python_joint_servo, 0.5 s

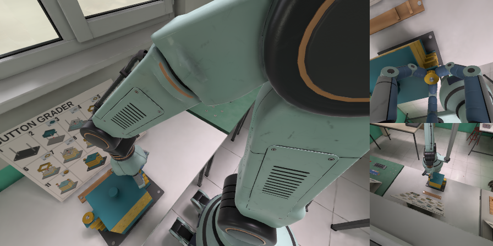R joints -20 -8 132 -5 46 163, 271 101 139, 0 0 -100, -76 -65 0, 21, tips 0 -18 130, 18 7 131, -14 12 130. Torso joints 186. Base. Camera 26 151 631, 41 -50 -77, -77 -63 0
arm.servo_j([-0.353, -0.144, 2.309, -0.090, 0.801, 2.848])
arm.gripper.move(0.021)
arm.move_thumb(0.000, -0.018, 0.130)
arm.move_index(0.018, 0.007, 0.131)
arm.move_middle(-0.014, 0.012, 0.130)
torso.move(0.186)
base.move(0.000, 0.000, 0.000)

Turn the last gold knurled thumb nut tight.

arm.servo_j([-0.353, -0.147, 2.308, -0.090, 0.804, 2.344])
arm.gripper.move(0.029)
arm.move_thumb(0.000, -0.022, 0.130)
arm.move_index(0.020, 0.008, 0.131)
arm.move_middle(-0.017, 0.013, 0.130)
